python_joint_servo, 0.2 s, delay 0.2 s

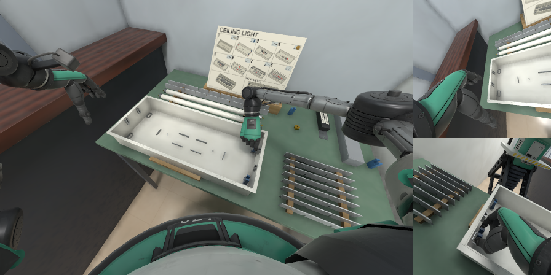R joints 73 42 -94 74 103 -103 -117, 390 -269 53, -12 -28 -95, -92 39 0, 10, tips 15 30 124, 15 64 125, 7 45 63, -10 43 56, -22 41 51. L joints 27 39 -1 124 39 -103 23, 460 284 272, 0 0 -100, -100 0 0, 96, tips 15 12 123, 21 -106 124, 4 -106 125, -13 -107 122, -28 -104 102. Torso joints 331. Base. Head -7 51. Camera 95 -10 558, 58 -8 -81, -13 -99 1
right.servo_j([1.281, 0.725, -1.648, 1.293, 1.805, -1.803, -2.048])
right.gripper.move(0.010)
right.move_thumb(0.015, 0.030, 0.124)
right.move_index(0.015, 0.064, 0.125)
right.move_middle(0.007, 0.045, 0.063)
right.move_ring(-0.010, 0.043, 0.056)
right.move_little(-0.022, 0.041, 0.051)
left.servo_j([0.472, 0.689, -0.021, 2.170, 0.685, -1.806, 0.393])
left.gripper.move(0.096)
left.move_thumb(0.015, 0.012, 0.123)
left.move_index(0.021, -0.106, 0.124)
left.move_middle(0.004, -0.106, 0.125)
left.move_ring(-0.013, -0.107, 0.122)
left.move_little(-0.028, -0.104, 0.102)
torso.move(0.331)
base.move(0.000, 0.000, 0.000)
head.move(-0.130, 0.896)

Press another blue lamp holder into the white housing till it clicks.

right.servo_j([1.266, 0.714, -1.651, 1.273, 1.794, -1.791, -2.062])
right.gripper.move(0.000)
right.move_thumb(0.021, 0.069, 0.104)
right.move_index(0.023, 0.024, 0.103)
right.move_ring(-0.011, 0.043, 0.055)
right.move_little(-0.021, 0.041, 0.051)
